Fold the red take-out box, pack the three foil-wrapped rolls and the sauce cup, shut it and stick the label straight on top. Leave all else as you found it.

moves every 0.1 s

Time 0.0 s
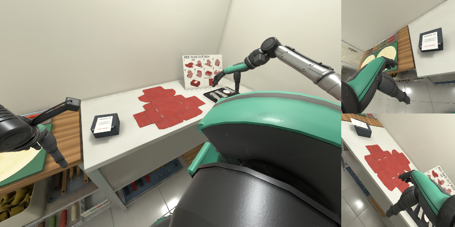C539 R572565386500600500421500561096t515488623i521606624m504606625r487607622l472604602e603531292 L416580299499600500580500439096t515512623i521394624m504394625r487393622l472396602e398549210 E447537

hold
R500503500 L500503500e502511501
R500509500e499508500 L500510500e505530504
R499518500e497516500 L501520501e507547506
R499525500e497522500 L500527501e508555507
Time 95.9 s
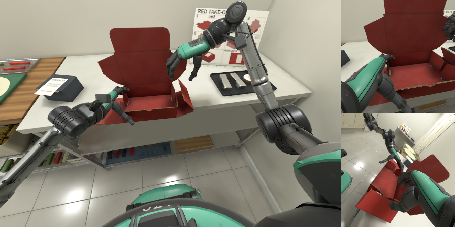C553 R513566346480598498403480486061t515509624i521585625m504584625r487586621l472588609e580568296 L459592330552579531529518406096t515533610i521374611m507372611r485373608l471380590e394581225 E489546

R543512501498505517500l500499500
R546516501497505519500
R537523502497504521500 Li500498499m497499499r502498497l499493493
R526530502498502523500
R516536501498500525500
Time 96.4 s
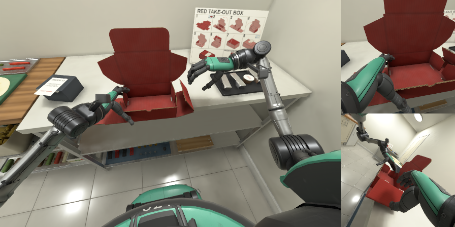C553 R529576346446584497416445494060t515509624i521585625m504584625r487585621l472587609e589580280 L459592330552580531529518406096t515533610i521374611m507373611r485373609l471379588e394581225 E489546

R511538501498500525500 Li500502501m497504503r502508506l501506505
R503536500498500522500
R497532500498500519500
R494525499499499514500 Li500498499m497499499r502497496l498492492
R493519499499499510500
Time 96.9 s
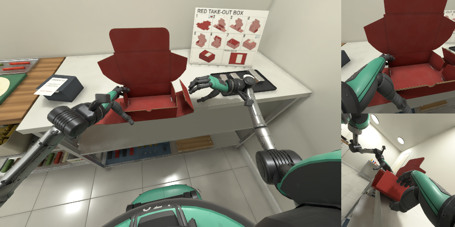C553 R529591346420560494440420495060t515509624i521585625m504584625r487585621l472587609e581589272 L459592330552580531529518406096t515533610i521375612m507374613r485375610l471383592e394581225 E489546

R489511498500500505500
R484506498500500502500 Li500502501m497504503r502508506l501505505
R481500498
R479496498500500499500
R479491497500500496500 Li500498499m497500499r502498497l499495494
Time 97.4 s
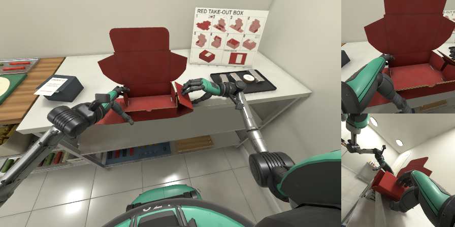C553 R520593345419558494442419496060t515509624i521585625m504584625r487585621l472587609e577592271 L459592330552580531529518406096t515533610i521376612m507374614r485376612l472385594e394581225 E489546

R480487497500500493500
R480485498501499489500
R479486499501498485500 Li500502501m497505503r502508506l501504504
R478489500502498482500
R478493500502498480500
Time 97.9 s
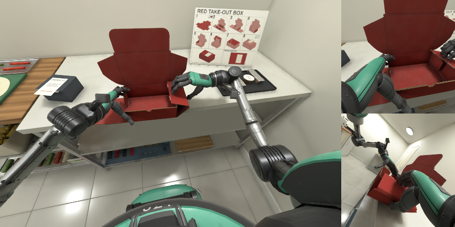C553 R510587344436576493424435492060t515509624i521585625m504584625r487585621l472587609e577589275 L459592330552580531529518406096t515533610i521376612m507376614r485377612l472385594e393581225 E489546

R480497500502498480500 Li500498498m497498498r503497496l498493493
R482500500502499480500
R483503500503499480500t500501501 Li500501500m497501500r503503502l500501501
R484504500503499480500 Li500502502r502508506
R486506500502498482500
